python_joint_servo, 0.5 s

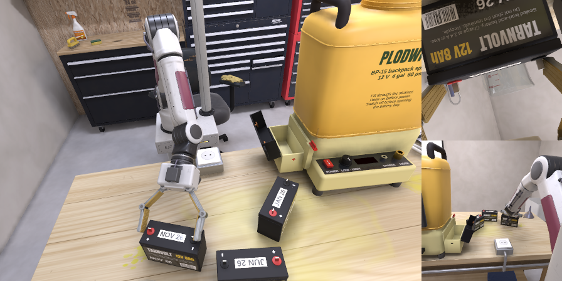R joints -7 30 109 54 -30 -31, 724 -23 102, 83 -30 -47, 38 92 8, 139. Camera 1050 74 635, -78 7 -62, 15 99 -7
arm.servo_j([-0.126, 0.516, 1.910, 0.944, -0.517, -0.549])
arm.gripper.move(0.139)

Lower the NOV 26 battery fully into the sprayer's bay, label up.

arm.servo_j([-0.120, 0.415, 1.923, 0.993, -0.434, -0.656])
arm.gripper.move(0.125)
